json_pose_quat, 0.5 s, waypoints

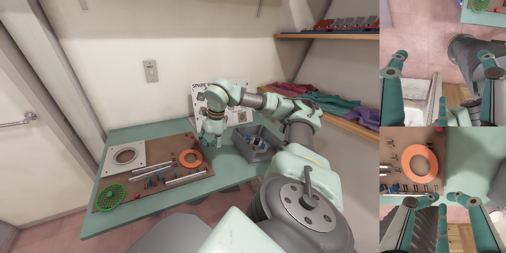R 323 -397 136, 1 -1 -100, -79 -61 0, 18, tips 0 -17 147, 15 9 146, -15 9 147. L 319 265 347, 0 0 -100, 22 -98 0, 142, tips 0 82 147, 71 -41 147, -71 -41 147. Base. Head -42 36. Camera 89 -59 528, 60 -54 -59, -67 -74 0
{"right": {"position": [0.323, -0.397, 0.136], "rotation": [0.002, 0.898, -0.440, 0.005], "gripper": 0.018, "thumb": [0.000, -0.017, 0.147], "index": [0.015, 0.009, 0.146], "middle": [-0.015, 0.009, 0.147]}, "left": {"position": [0.319, 0.265, 0.347], "rotation": [0.002, -0.994, -0.108, 0.001], "gripper": 0.142, "thumb": [0.000, 0.082, 0.147], "index": [0.071, -0.041, 0.147], "middle": [-0.071, -0.041, 0.147]}, "base": [0.000, 0.000, 0.000], "head": [-0.731, 0.628]}

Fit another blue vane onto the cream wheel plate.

{"right": {"position": [0.371, -0.243, 0.097], "rotation": [-0.002, 0.968, -0.251, 0.003], "gripper": 0.019, "thumb": [0.000, -0.017, 0.146], "index": [0.015, 0.008, 0.146], "middle": [-0.015, 0.008, 0.147]}, "left": {"position": [0.319, 0.266, 0.346], "rotation": [0.001, -0.994, -0.109, 0.002]}}
